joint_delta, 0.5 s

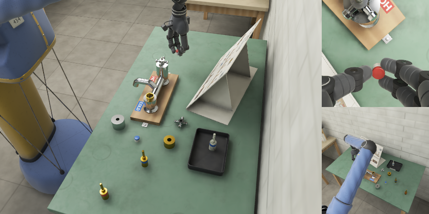R joints 115 6 -117 85 -68 27 38, 819 90 147, -1 0 -100, -64 77 0, 10, tips 0 -16 175, 15 17 177, -15 16 178. Torso joints 649. Base. Camera 977 -977 894, -16 67 -72, 98 20 -3

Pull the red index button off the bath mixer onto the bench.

R432406477355516499467490t500502499i500497499m500498499 B500500500
